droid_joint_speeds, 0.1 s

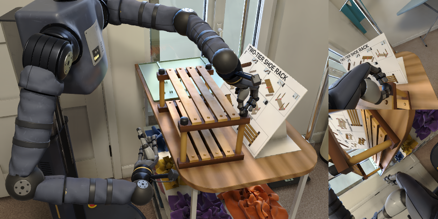R joints -14 32 -14 99 119 -79 55, 290 -100 129, -30 77 56, 24 63 -74, 96, tips 15 -12 123, 21 106 124, 4 106 125, -13 107 122, -28 104 102. L joints 84 -2 -90 67 50 -102 111, 611 -29 214, 1 0 -100, -71 -70 -1, 17, tips 16 -31 124, 24 -63 125, 6 -63 125, -10 -41 66, -21 -39 60. Torso joints 817. Base. Camera 461 -967 806, -10 83 -55, 99 12 -1

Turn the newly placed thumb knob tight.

[-0.01, 0.01, 0.01, 0.03, 0.01, 0.01, 0.02, 0.00, 0.000, 0.000, 0.000, 0.000, 0.000, 0.000, 0.000, 0.000, 0.000, 0.000, 0.000, 0.000, 0.000, 0.000, 0.000, 0.13, 0.69, -0.17, 0.88, 0.01, 1.17, -1.33, 0.83, 0.000, 0.000, 0.000, 0.000, 0.000, 0.000, 0.000, 0.000, 0.000, 0.000, 0.000, 0.000, 0.000, 0.000, 0.000, -0.009, 0.000, 0.000, 0.00]
